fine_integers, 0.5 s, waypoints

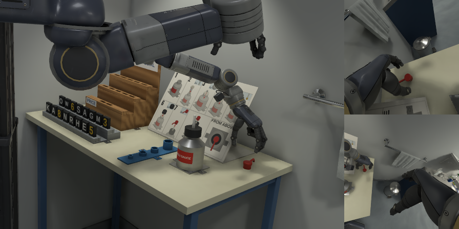R 490 63 436, 0 0 -100, 100 0 0, 96, tips 15 -12 123, 21 106 124, 4 106 125, -13 107 122, -28 104 102. L 656 279 85, -1 0 -100, -72 70 1, 70, tips 15 -4 124, 23 -89 126, 6 -90 126, -10 -41 66, -22 -39 60. Base. Camera 68 -1006 589, 23 93 -29, 97 -21 8
49048,6296,43566,-22213,-22212,54,9600,1493,-1203,12307,2112,10563,12425,394,10632,12533,-1255,10667,12163,-2815,10435,10223,65628,27943,8538,12175,-28823,-23,7027,1528,-398,12437,2349,-8894,12564,629,-8957,12579,-977,-4054,6563,-2150,-3944,5955,0,0,0

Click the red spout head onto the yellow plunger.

49043,6294,43570,-22212,-22212,62,9600,1492,-1200,12307,2112,10562,12425,393,10631,12533,-1256,10666,12164,-2816,10434,10224,67553,27722,4993,14811,-27646,28,7040,1497,-360,12438,2349,-8971,12561,627,-8975,12581,-978,-4056,6578,-2111,-3948,5908,-4,-21,0
